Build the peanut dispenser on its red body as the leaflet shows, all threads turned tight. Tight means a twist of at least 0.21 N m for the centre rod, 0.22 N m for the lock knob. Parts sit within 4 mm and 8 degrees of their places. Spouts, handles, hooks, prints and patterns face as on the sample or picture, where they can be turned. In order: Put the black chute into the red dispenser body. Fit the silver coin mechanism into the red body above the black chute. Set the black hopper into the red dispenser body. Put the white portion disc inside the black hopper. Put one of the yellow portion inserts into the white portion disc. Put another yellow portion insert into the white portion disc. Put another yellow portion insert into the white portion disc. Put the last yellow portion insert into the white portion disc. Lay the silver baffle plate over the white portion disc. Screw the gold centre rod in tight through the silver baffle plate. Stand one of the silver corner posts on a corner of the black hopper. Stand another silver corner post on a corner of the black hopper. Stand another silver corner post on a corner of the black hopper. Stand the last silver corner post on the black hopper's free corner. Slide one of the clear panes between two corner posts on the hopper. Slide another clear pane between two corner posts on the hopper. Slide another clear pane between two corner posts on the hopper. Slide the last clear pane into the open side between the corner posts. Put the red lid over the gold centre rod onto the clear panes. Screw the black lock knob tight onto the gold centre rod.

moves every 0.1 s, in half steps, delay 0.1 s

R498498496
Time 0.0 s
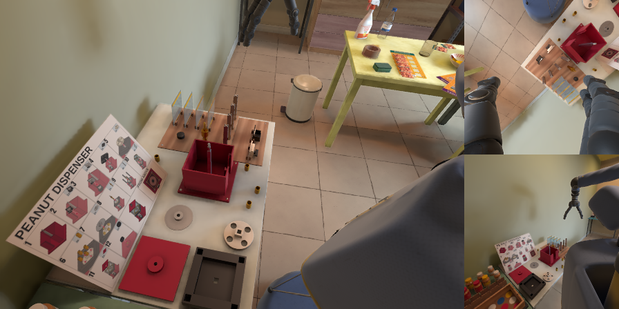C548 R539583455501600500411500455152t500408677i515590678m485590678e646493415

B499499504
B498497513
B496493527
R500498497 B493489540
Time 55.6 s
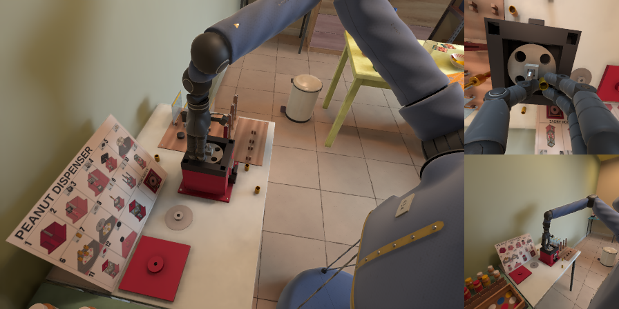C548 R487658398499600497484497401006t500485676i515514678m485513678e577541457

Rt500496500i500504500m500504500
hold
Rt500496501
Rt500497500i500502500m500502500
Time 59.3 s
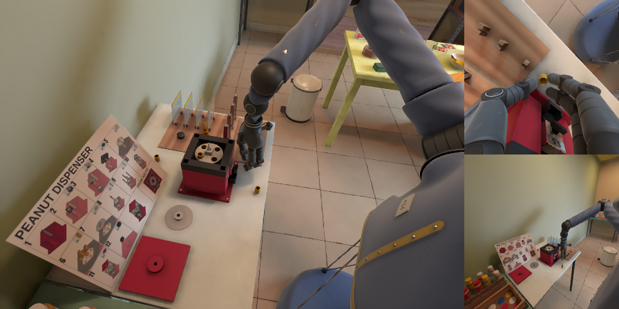C548 R529684414500600500545500411017t500480676i515519678m485519678e603551480

R501524499
R501520499
R501510499
hold
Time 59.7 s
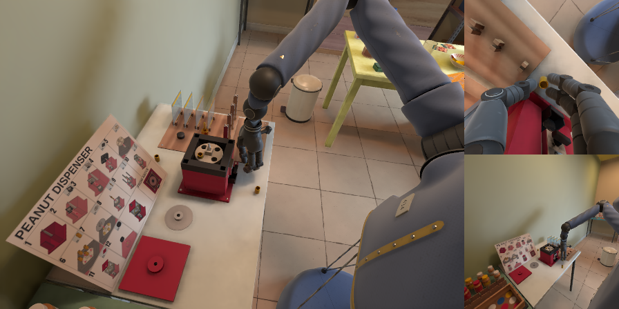C548 R529689414500600500545500411017t500480676i515519678m485519678e601555481

hold
R501498496t500503500i500496500m500496500
R500500497t500504500m500495500e499498499
Ri500496500e500496497
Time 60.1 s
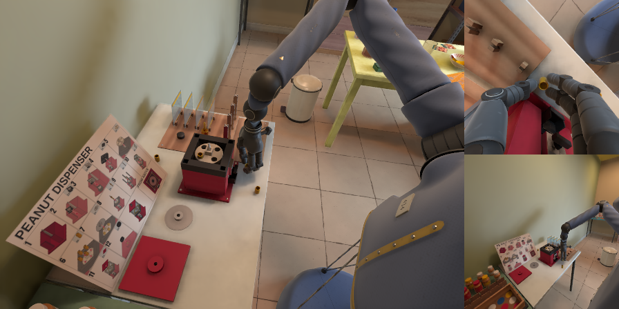C548 R529690414500600500545500411014t500481676i515518678m485517678e601555481

Rt500504500i500495500m500495500
Rt500499500m500495500
Rt500501500i500499500m500499500
Rt500503499i500499499m500498499
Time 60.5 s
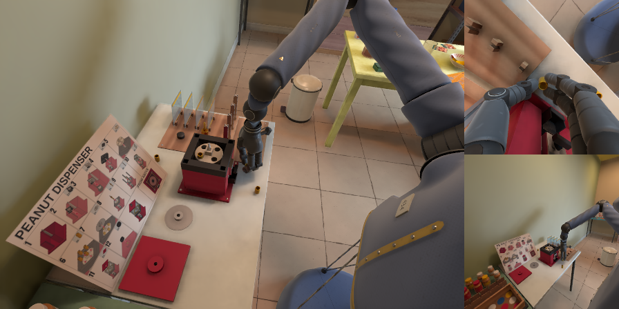C548 R529690414500600500545500411009t500482677i515514678m485513679e600554480

Rt500508497i500497498m500497498
Rt500509497i500495498m500495498
Rt500507497
R503496497t500507498i500494498m500495498
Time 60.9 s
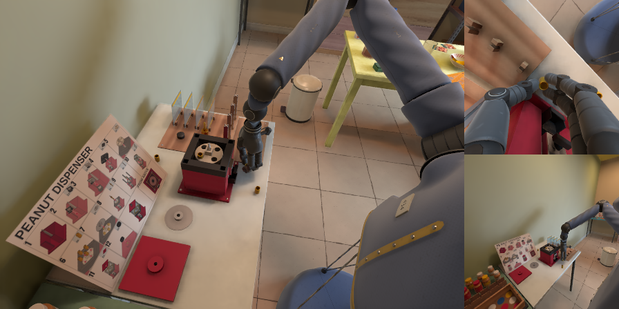C548 R529690414500600500545500411006t500485676i515515678m485513678e600554480

R503482497
R500464497500498500500
R500440497500488500500
R501422499501476499500
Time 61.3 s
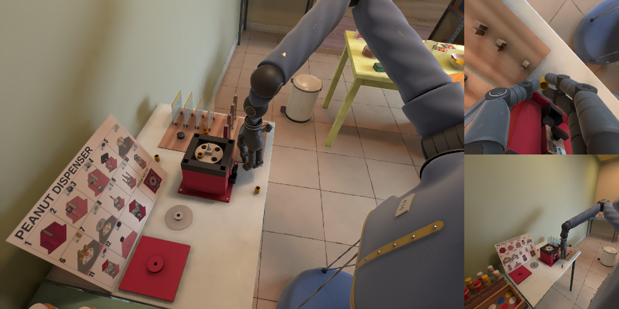C548 R529685414500600500546500411006t500485676i515515678m485513678e602552480

R501406499500466497500e532448486
R498400496500462497500e533444481
R491396495500458497500e530442476
R483402492500456497500e517448472
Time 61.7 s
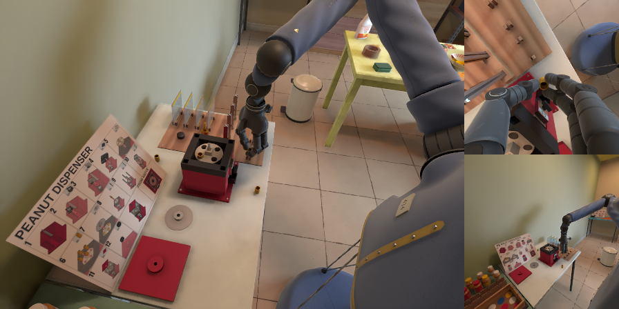C548 R529665414501600500567499426006t500485676i515515678m485513678e609541477

R457414488500454497500e493454464
R435434482500454497500e464464456
R415458477498456496500e440474450
R408478476499460499500e428484448
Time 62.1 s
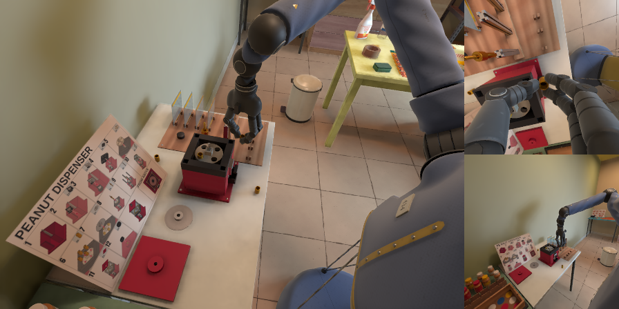C548 R519649411503600500588497453006t500485676i515515678m485513678e608531469

R414492476500466500500e431494454
R430498479500472500500e442500463
R455512487499482501500e459508479
R480524492499490501500e474516496
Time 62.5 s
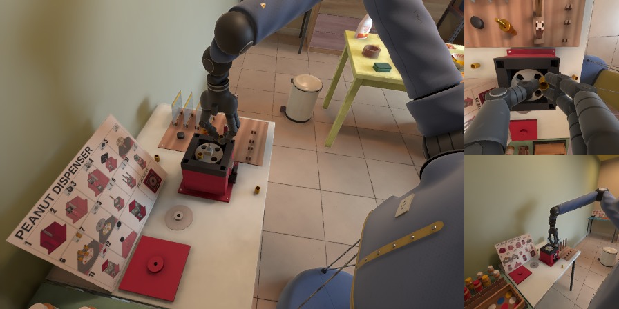C548 R501648407505600499597495475006t500485676i515515678m485513678e593528458

R494526497
R499522499
R500512497
hold
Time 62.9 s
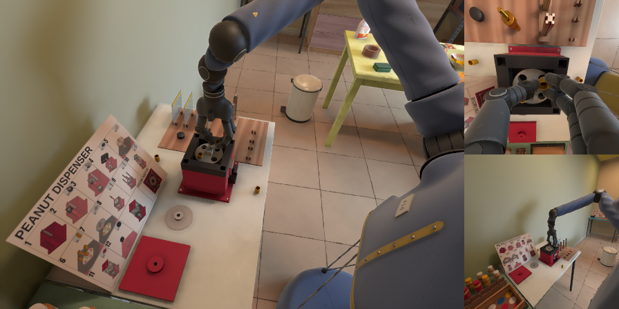C548 R500653407504600499597495478006t500485676i515515678m485513678e589531457

hold
hold
hold
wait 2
R503500497501500501500
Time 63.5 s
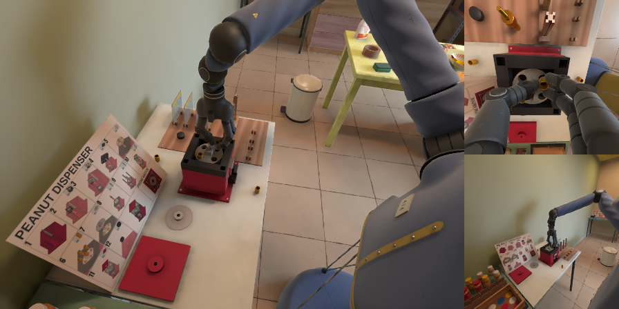C548 R500653407504600499597496478006t500485676i515515678m485513678e589531458

R503504497
R501506499501500501500
R499508499
R500508497
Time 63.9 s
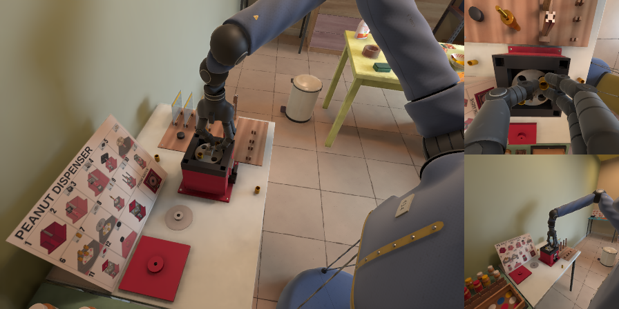C548 R500655407503600500597497478006t500485676i515515678m485513678e589531458

R501508496
R503508497
R501508499
R500504497
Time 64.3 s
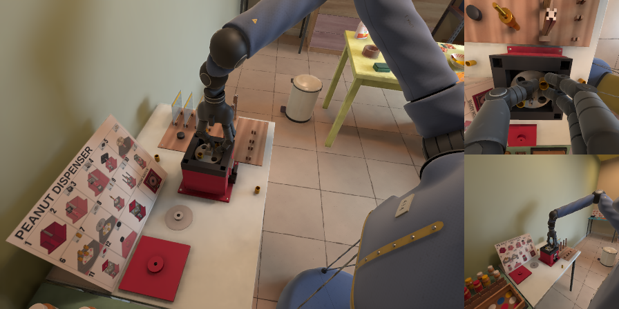C548 R500657407503600499597497478006t500485676i515515678m485513678e588533459

R500500497
hold
hold
Rt500503499i500496499m500498500
Rt500501500i500499500m500499500
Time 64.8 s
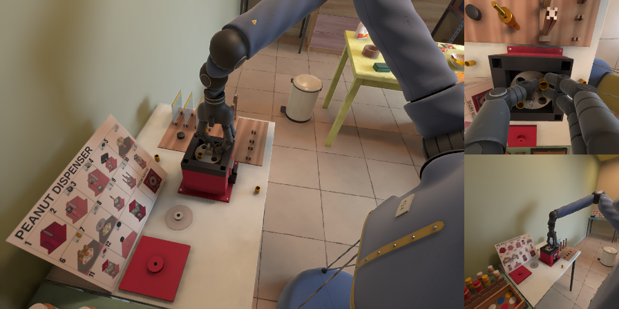C548 R500658407503600499597497478006t500485676i515515678m485513678e588533459

Rt500498500i500502500m500502500
Rt500497500i500503500m500503500
Rt500496500i500504500m500504500
Rt500496500m500503500
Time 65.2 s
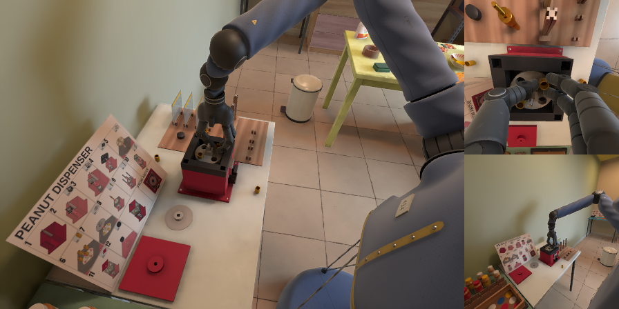C548 R500658407503600499597497478011t500484676i515518678m485516678e588533459

hold
Rt500497500
Ri500502500
Rt500498501
hold
Ri500502500
hold
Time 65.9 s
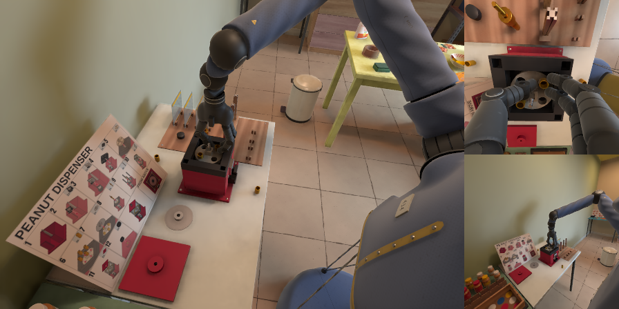C548 R500658407503600500597497478015t500480676i515519678m485517678e588533459

R500488497
R500470497
R493446499i500499500m500501500
R479426502m500502500e507466477
R451432509501500501500e488472465
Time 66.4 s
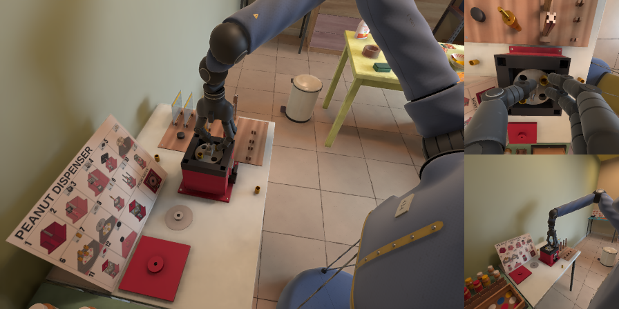C548 R498650407503600499597497478017t500479677i515520678m485518678e590528456

R419460518501498501500e457492458
R398488523e436510455
R391498525e430518452
R394506525e427526452
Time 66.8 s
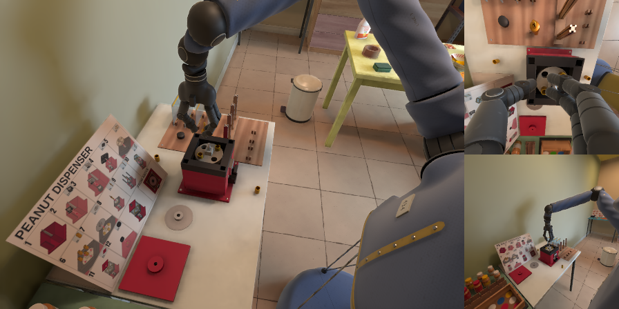C548 R483643411503600499598497478017t500479677i515519678m485519678e582527449

R398516523502498504500e424534455
R402534522
R412556520502498504500
R424578518
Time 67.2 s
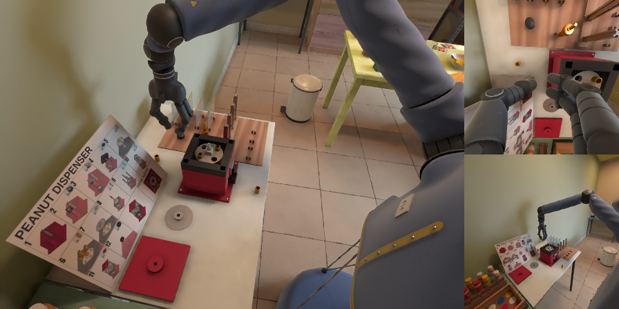C548 R461647416503600499598497479017t500479677i515519678m485519678e567533439

R438592514502498504500e436590502
R447596511e442596507
R452596511
R462584506
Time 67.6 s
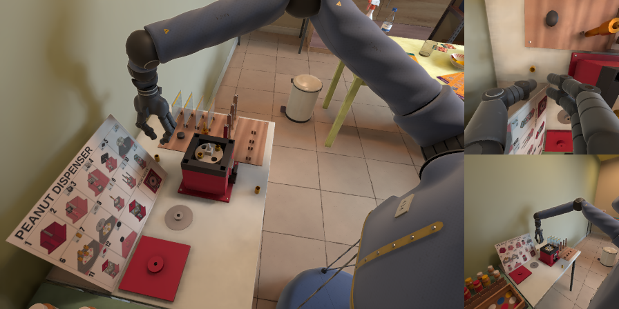C548 R446665420502600499598498480017t500479677i515519678m485519678e553550436

R476568503503500503500
R487552499e481560512
R496538499e488556519
R501526501e493534510
